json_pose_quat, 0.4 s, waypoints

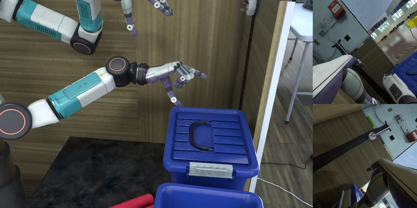R 745 -7 210, 77 -21 -61, 64 23 73, 64, tips 14 -9 122, 15 103 119, 7 36 86, -9 32 78, -18 32 70. L 620 40 394, 49 -1 -87, -87 0 -49, 93, tips 15 10 122, 21 -103 119, 4 -105 123, -13 -106 119, -28 -102 98. Camera 746 -799 606, -11 86 -49, 99 13 0
{"right": {"position": [0.745, -0.007, 0.210], "rotation": [0.399, 0.591, 0.674, 0.192], "gripper": 0.064, "thumb": [0.014, -0.009, 0.122], "index": [0.015, 0.103, 0.119], "middle": [0.007, 0.036, 0.086], "ring": [-0.009, 0.032, 0.078], "little": [-0.018, 0.032, 0.070]}, "left": {"position": [0.620, 0.040, 0.394], "rotation": [0.178, -0.682, 0.686, -0.182], "gripper": 0.093, "thumb": [0.015, 0.010, 0.122], "index": [0.021, -0.103, 0.119], "middle": [0.004, -0.105, 0.123], "ring": [-0.013, -0.106, 0.119], "little": [-0.028, -0.102, 0.098]}}

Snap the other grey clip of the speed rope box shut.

{"right": {"position": [0.773, -0.023, 0.159], "rotation": [0.417, 0.583, 0.678, 0.165], "gripper": 0.065, "thumb": [0.015, -0.010, 0.122], "ring": [-0.009, 0.031, 0.077]}, "left": {"position": [0.620, 0.040, 0.393]}}
